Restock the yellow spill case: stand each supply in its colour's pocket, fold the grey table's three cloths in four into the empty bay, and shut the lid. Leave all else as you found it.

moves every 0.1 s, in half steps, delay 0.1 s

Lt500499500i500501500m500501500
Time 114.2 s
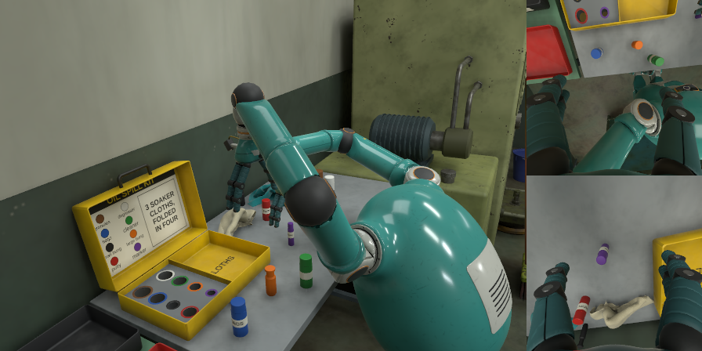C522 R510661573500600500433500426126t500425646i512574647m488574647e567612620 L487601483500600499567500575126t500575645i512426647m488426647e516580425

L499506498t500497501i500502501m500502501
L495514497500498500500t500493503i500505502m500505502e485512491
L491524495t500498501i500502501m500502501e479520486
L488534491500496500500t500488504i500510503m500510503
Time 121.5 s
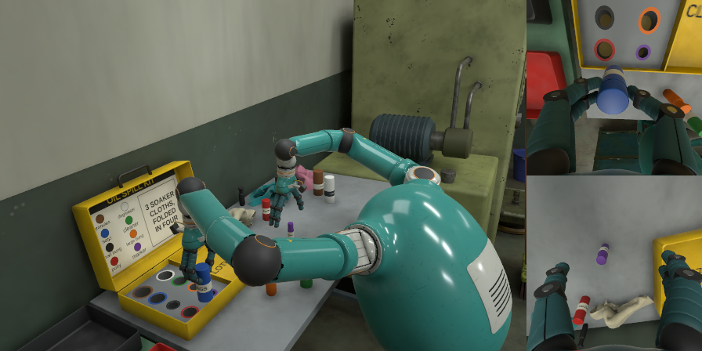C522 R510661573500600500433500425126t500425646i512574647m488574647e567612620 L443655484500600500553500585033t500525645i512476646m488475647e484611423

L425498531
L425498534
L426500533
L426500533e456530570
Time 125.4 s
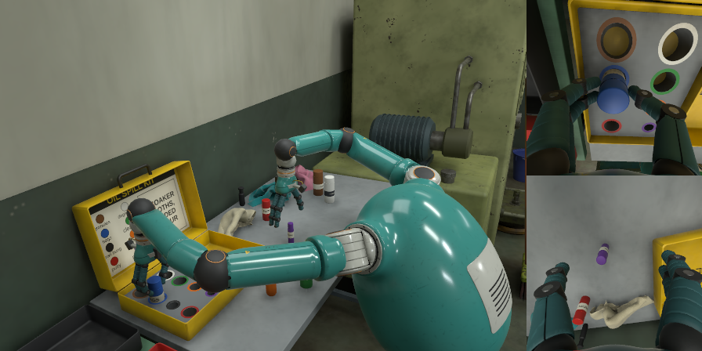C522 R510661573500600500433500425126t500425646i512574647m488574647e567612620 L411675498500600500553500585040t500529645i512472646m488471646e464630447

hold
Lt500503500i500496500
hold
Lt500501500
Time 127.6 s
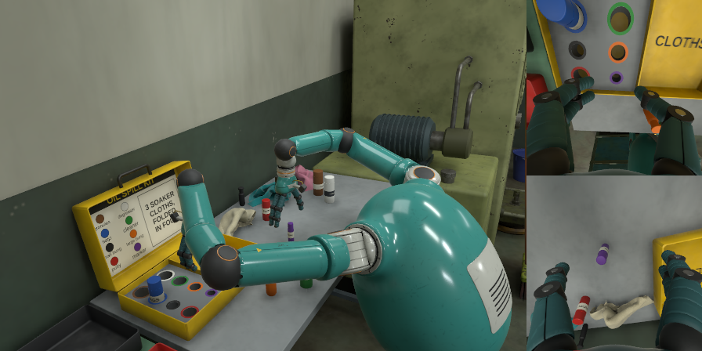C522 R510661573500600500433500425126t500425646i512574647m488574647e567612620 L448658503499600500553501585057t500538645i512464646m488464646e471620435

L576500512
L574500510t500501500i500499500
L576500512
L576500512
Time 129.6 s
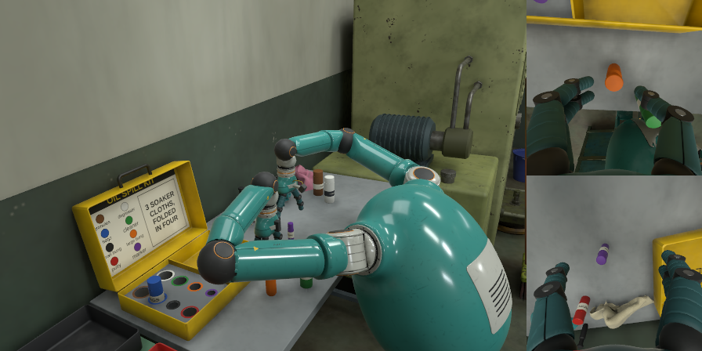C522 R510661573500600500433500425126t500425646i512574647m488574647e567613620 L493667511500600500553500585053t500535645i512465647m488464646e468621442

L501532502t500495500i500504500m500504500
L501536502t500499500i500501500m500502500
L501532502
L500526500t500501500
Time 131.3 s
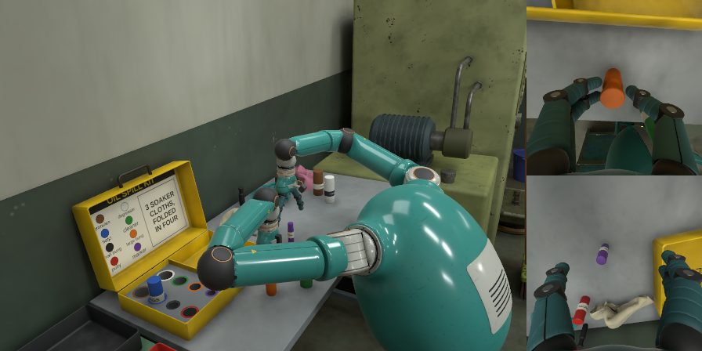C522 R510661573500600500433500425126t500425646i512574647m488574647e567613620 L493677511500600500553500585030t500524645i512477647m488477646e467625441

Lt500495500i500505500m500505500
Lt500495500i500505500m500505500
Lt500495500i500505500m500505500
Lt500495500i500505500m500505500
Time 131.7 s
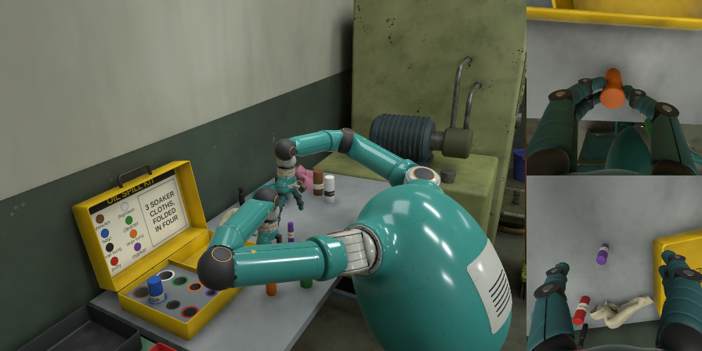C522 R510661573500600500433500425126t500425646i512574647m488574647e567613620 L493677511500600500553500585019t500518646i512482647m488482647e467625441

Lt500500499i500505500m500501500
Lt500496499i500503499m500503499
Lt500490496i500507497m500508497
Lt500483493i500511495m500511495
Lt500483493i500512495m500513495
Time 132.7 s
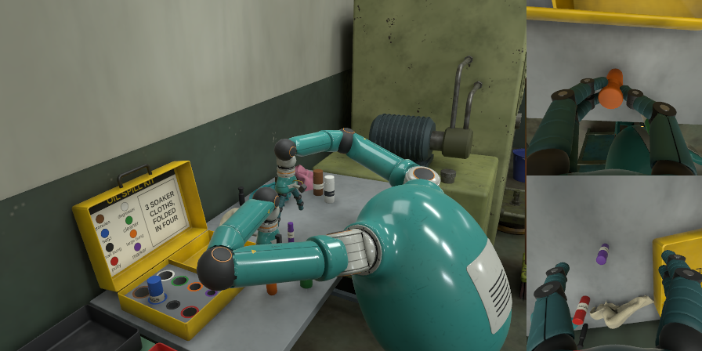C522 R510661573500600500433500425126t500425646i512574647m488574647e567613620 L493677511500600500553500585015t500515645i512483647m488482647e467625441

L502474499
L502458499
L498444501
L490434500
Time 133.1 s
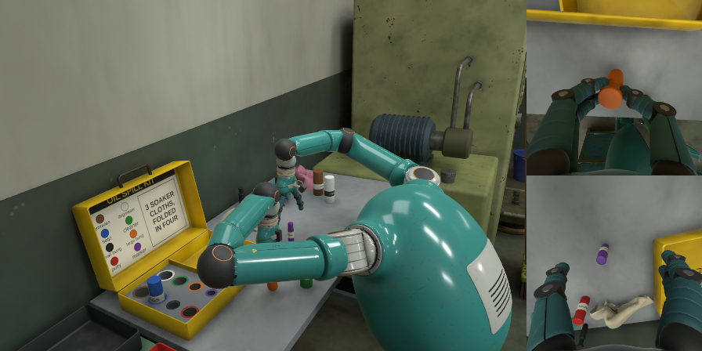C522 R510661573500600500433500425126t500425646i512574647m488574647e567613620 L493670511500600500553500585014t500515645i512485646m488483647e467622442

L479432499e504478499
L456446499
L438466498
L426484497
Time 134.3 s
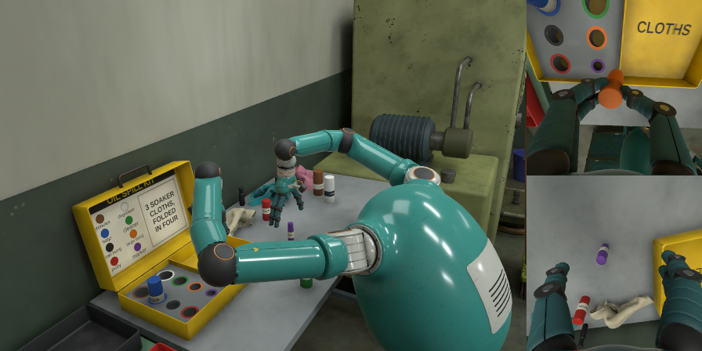C522 R510661573500600500433500425126t500425646i512574647m488574647e567612620 L449656509501600500553500585014t500515645i512485646m488483647e467623442

L426506500
L446518499
L467532500
L486532501
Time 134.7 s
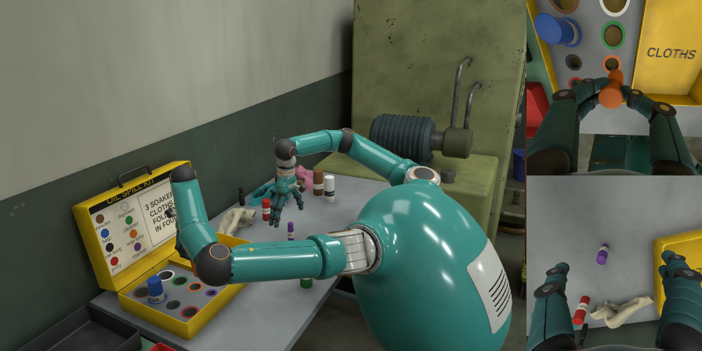C522 R509661573500600500433500425126t500425646i512574647m488574647e567612620 L437659509501600500553500585014t500515645i512485646m488483647e466626445

L496524501
L502512499
hold
hold
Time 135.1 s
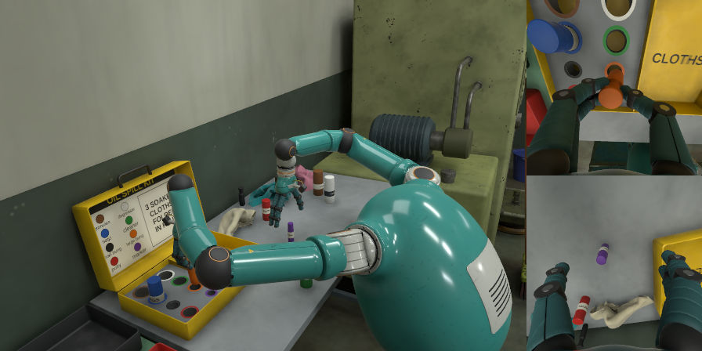C522 R509661573500600500433500425126t500425646i512574647m488574647e567612620 L436663509500600500553500585014t500515645i512485646m488483647e466626444

hold
L500502503498500501500
L500504503498500504500
L501506504495500507500
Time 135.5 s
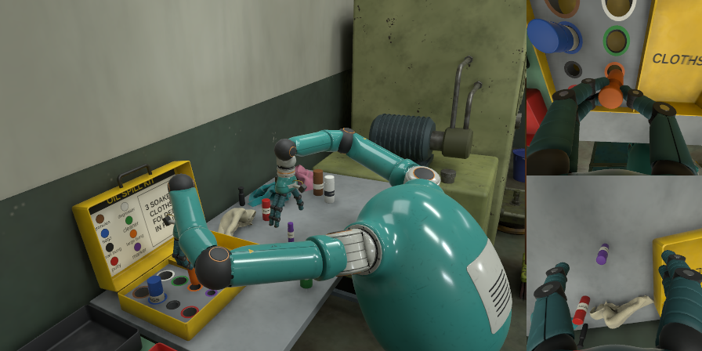C522 R509661573500600500433500425126t500425646i512574647m488574647e567612620 L436664510498600499553502585014t500515645i512485646m488483647e466626444

L502508503493500508500
L501514504492500506500
L501518504494500505500
L502522503495500504500
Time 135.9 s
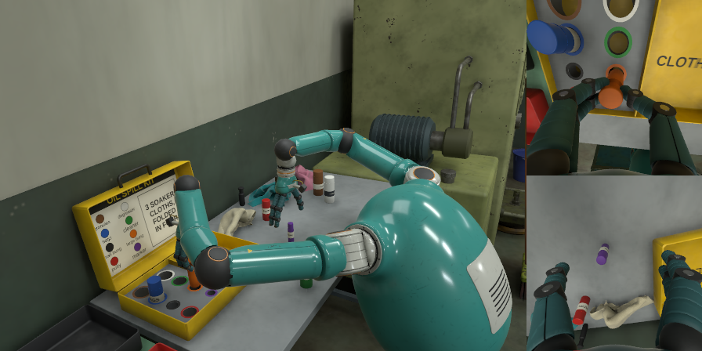C522 R510661573500600500433500425126t500425646i512574647m488574647e567612620 L437667510494600494553509584014t500515645i512485646m488483647e465628446

L500524500e502498499
L500526500
L500524500
L500522500
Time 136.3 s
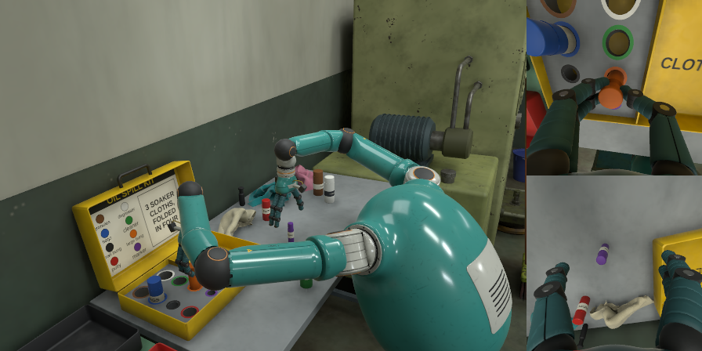C522 R510661573500600500433500425126t500425646i512574647m488574647e567613620 L437672510493599493553510584014t500515645i512485646m488483647e465628445

L500516500
L500512500
L500508500
L500504500
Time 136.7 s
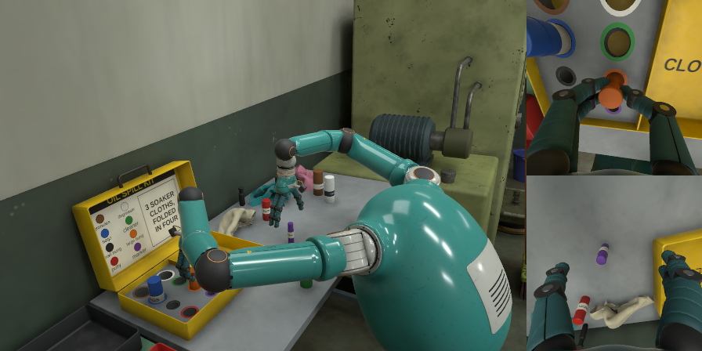C522 R510661573500600500433500425126t500425646i512574647m488574647e567613620 L437675510493599493553510584014t500515645i512485646m488483647e465629445

hold
L500500500
hold
Lt500490497i500509497m500511496
Lt500497499i500503499m500504499
Lt500501500i500499500m500499500
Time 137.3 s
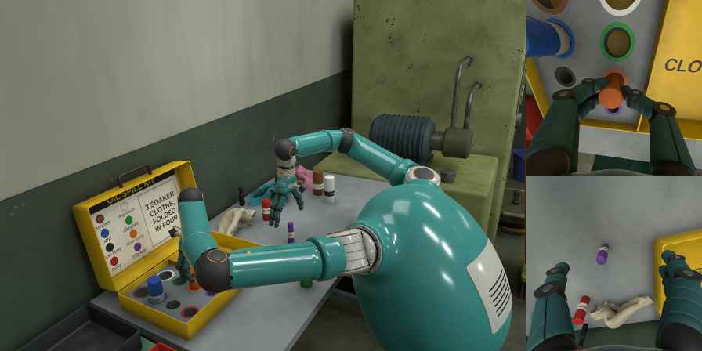C522 R510661573500600500433500425126t500425646i512574647m488574647e567613620 L437675510493599493553510584015t500516645i512485646m488483647e465629445

Lt500502500i500498500m500498500
Lt500503500i500496500m500496500
Lt500503500i500496500m500496500
Lt500512500i500488500m500489500
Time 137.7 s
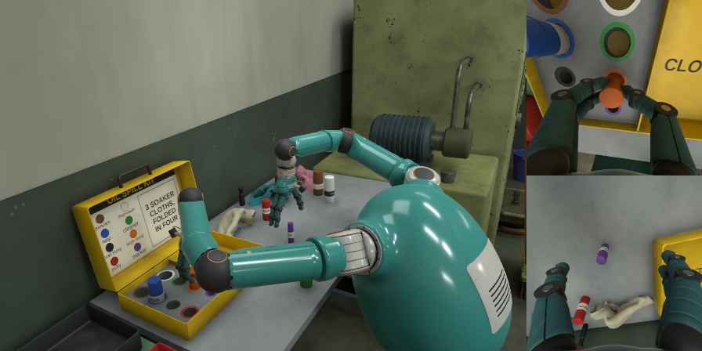C522 R510661573500600500433500425126t500425646i512574647m488574647e567613620 L437675510493599493553510584021t500519646i512482647m488480647e465629445

Lt500514500i500486500m500487500
Lt500512500
hold
hold
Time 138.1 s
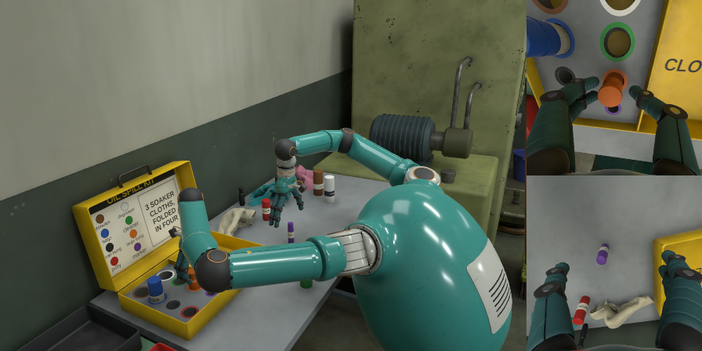C522 R510661573500600500433500425126t500425646i512574647m488574647e567613620 L437675510493599493553510584047t500533646i512469647m488468647e465629445

hold
hold
hold
L500488500m500501500
L500476500
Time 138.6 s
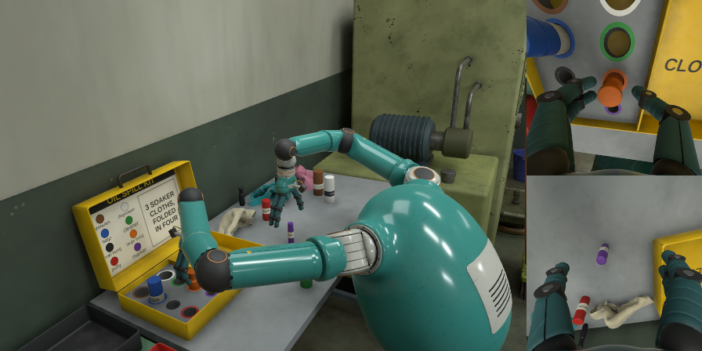C522 R509661573500600500433500425126t500425646i512574647m488574647e567613620 L437674510493599493553510584050t500534646i512467647m488467647e465629445

L500460500
L502448499
L513438500
L527438502t500501500i500499500m500499500e502476506
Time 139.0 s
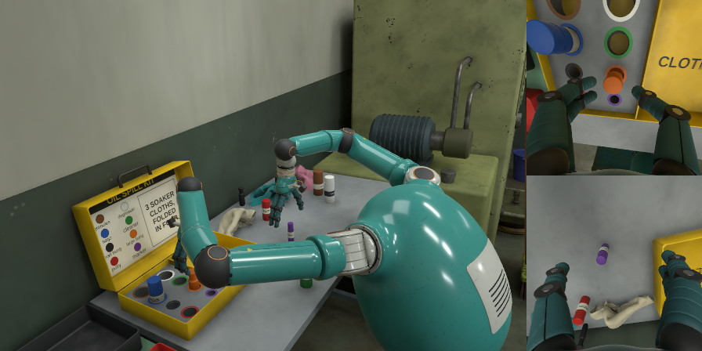C522 R509661573500600500433500425126t500425646i512574647m488574647e567613620 L438662510493600493553510584050t500534646i512467647m488467647e465626446

L549458504500500497500e508468497
L566480506499498493500t500501500i500498500e508472494
L573492506498498491500t500501500e505486496
L575496507499500493500t500502500m500498500e502496499
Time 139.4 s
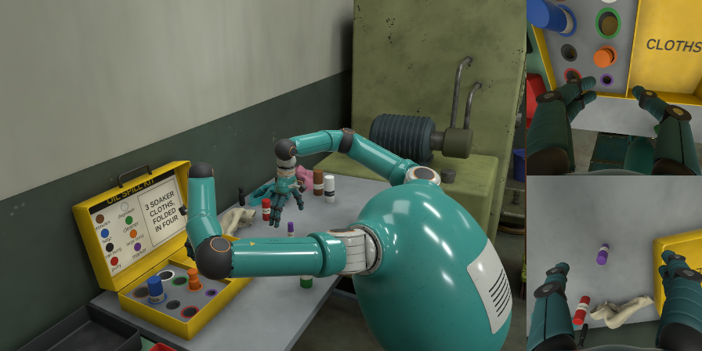C522 R510661573500600500433500425126t500425646i512574647m488574647e567612620 L451657512496600493553508585051t500535646i512466647m488466647e466620446

L577500508499500493500
L576498509499500493500i500499500
L576498509499500493500
L575498507499500493500t500501500i500498500m500499500
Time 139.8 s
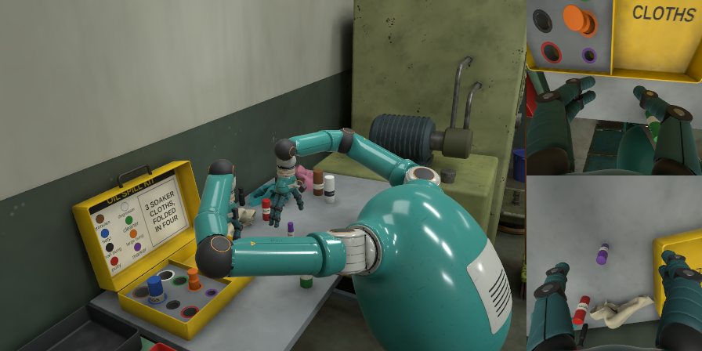C522 R510661573500600500433500425126t500425646i512574647m488574647e567613620 L470657514501600492553506585054t500536646i512465647m488465647e466620447

L575498507499500493500
L576498509499500493500t500502500i500498500m500498500
L576498509499500493500
L576498509499500493500
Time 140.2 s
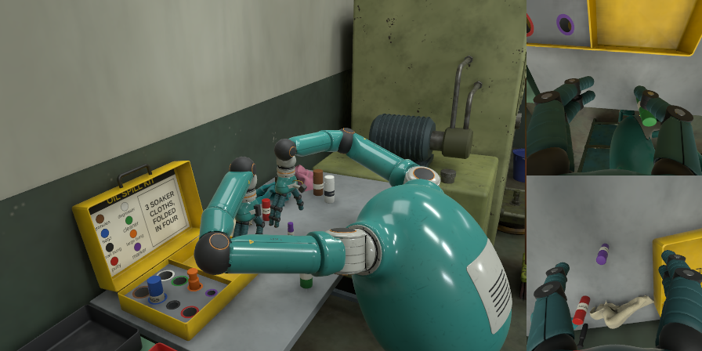C522 R510661573500600500433500425126t500425646i512574647m488574647e567613620 L485656515505600492553504585057t500538646i512464647m488464647e465620451

L576498509499500493500i500499500
L576498509499500493500t500501500i500499500m500499500e494488535
L576498509499500493500
L575498507499500493500t500502500i500498500m500498500
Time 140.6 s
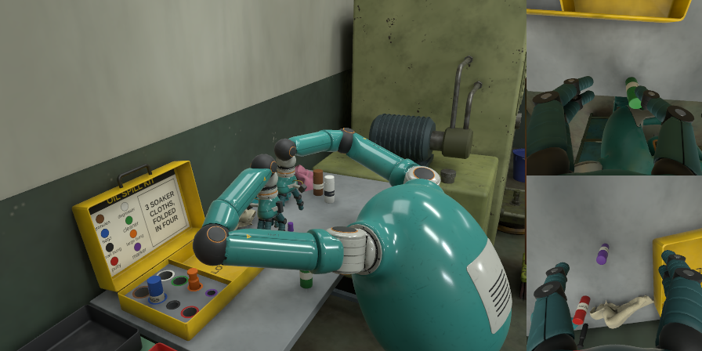C522 R509661573500600500433500425126t500425646i512574647m488574647e567612620 L502656517509599492553502585059t500539646i512463647m488463647e463618459

L575500507499500493500
L573502509499500493500t500501500
L558514505
L538524503499500496500
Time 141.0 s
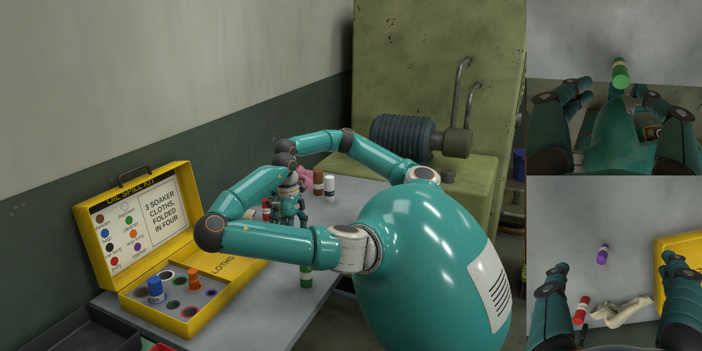C522 R510661573500600500433500425126t500425646i512574647m488574647e567612620 L517657519513599491553501585061t500540646i512461647m488462647e462617469

L518526501
L506522501
L500514500
L500504500
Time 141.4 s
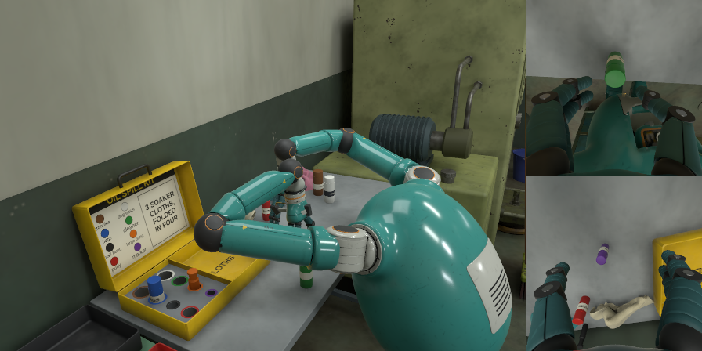C522 R509661573500600500433500425126t500425646i512574647m488574647e567612620 L520662519515599491553500585061t500540646i512461646m488462647e461619471

hold
hold
L500506500
L501510502t500499500i500501500m500501500
L504516502t500496500i500503500m500503500
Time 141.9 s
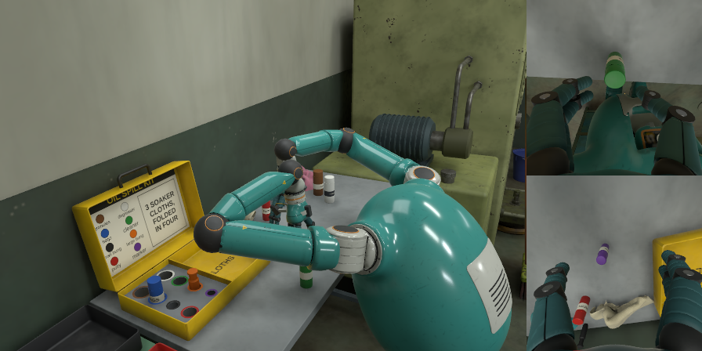C522 R510661573500600500433500425126t500425646i512574647m488574647e567612620 L520662519515598491553500585061t500540646i512461646m488462647e461620471

L505522503t500498500i500502500m500502500
L502528503t500495499i500504499m500504499
L501530502t500500499i500501500m500501500
L500532500t500501500
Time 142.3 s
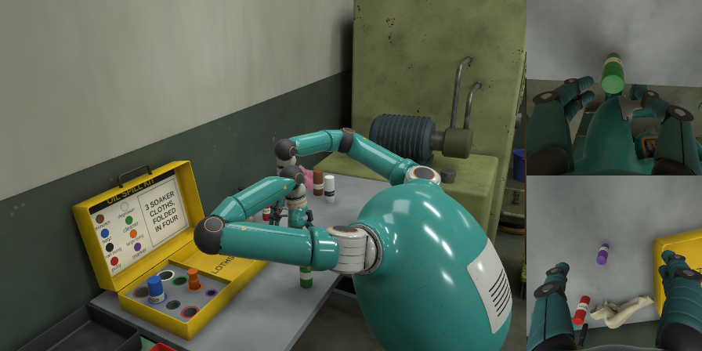C522 R510661573500600500433500425126t500425646i512574647m488574647e567612620 L521668519515598491553500585054t500536645i512464646m488465647e461623472

L500532500m500499500e497530505
L500528500498502501500e491576527
L500522500500500500500e496618544
L498516501t500499500e503622543
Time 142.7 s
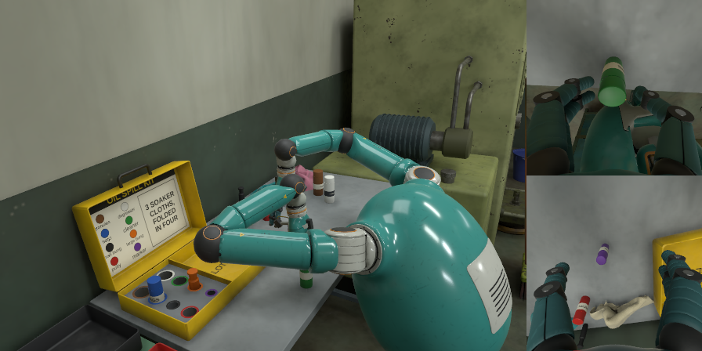C522 R510661572500600500433500425126t500425646i512574647m488574647e567613620 L521674519514598490554501584057t500538645i512464646m488464647e459639477

L498510501e510590535
Le507548522
hold
hold
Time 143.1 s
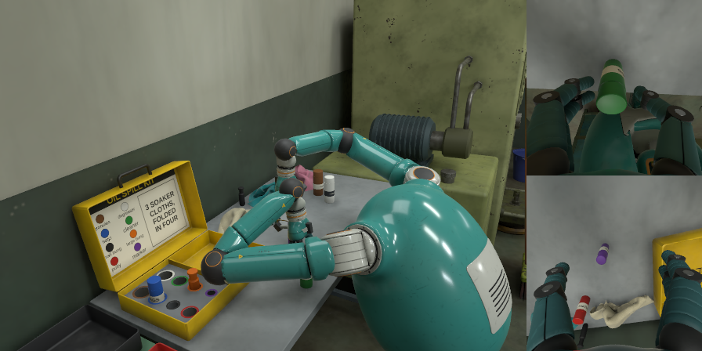C522 R510661573500600500433500425126t500425646i512574647m488574647e567613620 L521676519515598491553500585056t500537645i512464646m488464647e461652482

hold
Lt500496500i500504500m500504500
Lt500495500i500505500m500505500
Lt500495500i500505500m500505500
Lt500495500i500505500m500505500
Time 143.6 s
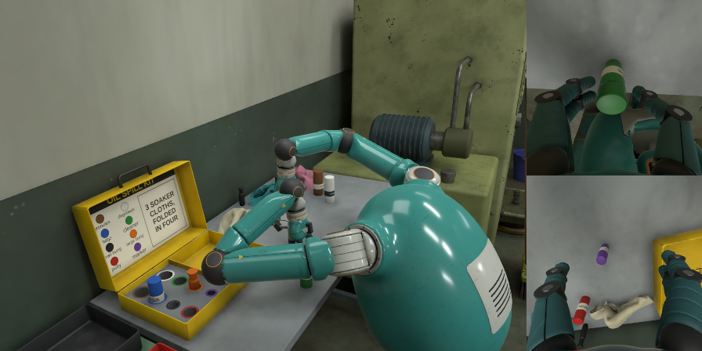C522 R510661573500600500433500425126t500425646i512574647m488574647e567613620 L521676519515598491553500585049t500533645i512467647m488467647e461651482

Lt500495500i500505500m500505500
Lt500495500i500505500m500505500
Lt500495500i500505500m500505500
Lt500495500i500505500m500505500
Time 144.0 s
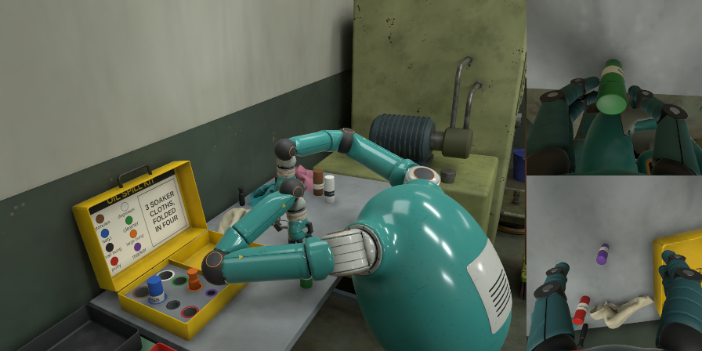C522 R510661573500600500433500425126t500425646i512574647m488574647e567613620 L521676519515598491553500585038t500528645i512473647m488473647e461651482

Lt500495500i500505500m500505500
Lt500498499i500502499m500502499
Lt500492497i500506498m500506498
Lt500486495i500511497m500511497
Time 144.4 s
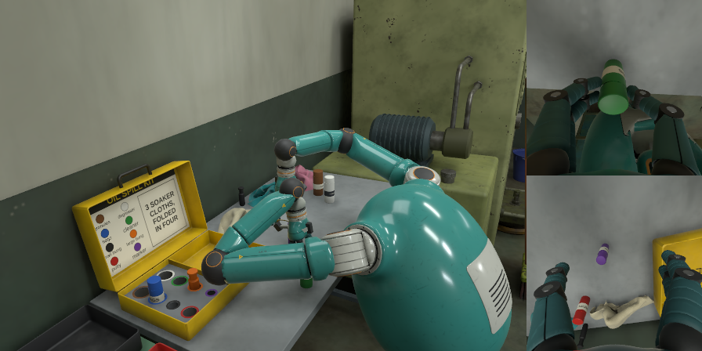C522 R510661573500600500433500425126t500425646i512574647m488574647e567613620 L521676519515598491553500585032t500525645i512475646m488476646e461651482

Lt500484495i500512497m500512497
Lt500484495i500512497m500512497
L500500500i500512497
Lm500513496
Li500513496
L500498500
L500488500
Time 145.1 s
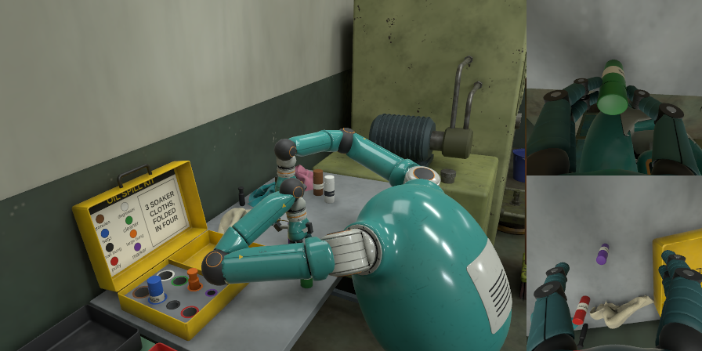C522 R510661573500600500433500425126t500425646i512574647m488574647e567613620 L521676519515598491553500585031t500524645i512476646m488476646e461651482

L500474500e495464497
L500458500e491434489
L499444498e492414481
L486438498e498412468
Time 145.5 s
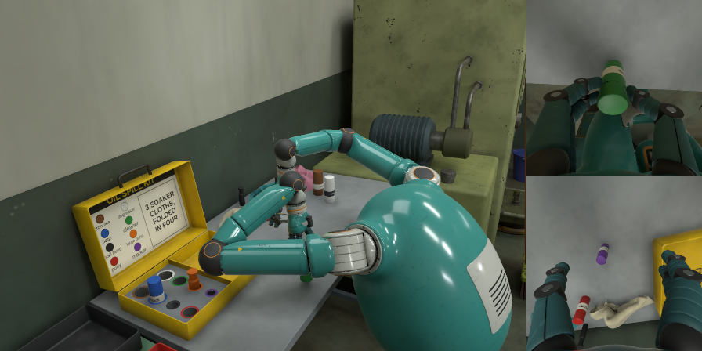C522 R510661573500600500433500425126t500425646i512574647m488574647e567613620 L520667519514599491553500585031t500524645i512476646m488476646e459639481

L469436499e501422453
L448452498e506438437
L430470499e508456430
L425482498e511468430
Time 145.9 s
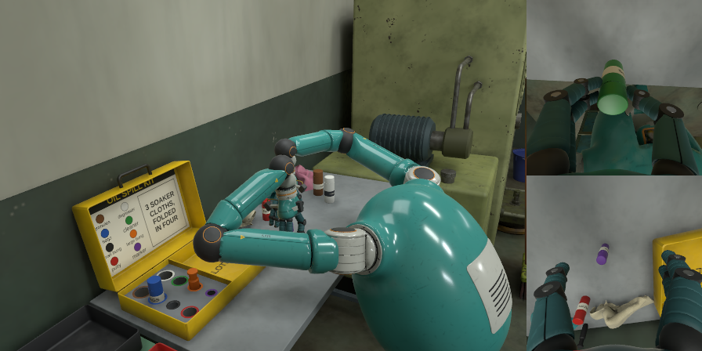C522 R510661573500600500433500425126t500425646i512574647m488574647e567613620 L510657519515598491553500585031t500524645i512476646m488476646e461625468

L423488500e511474440
L423490500e511480453
L423490500e509488463
L423492500e506496472
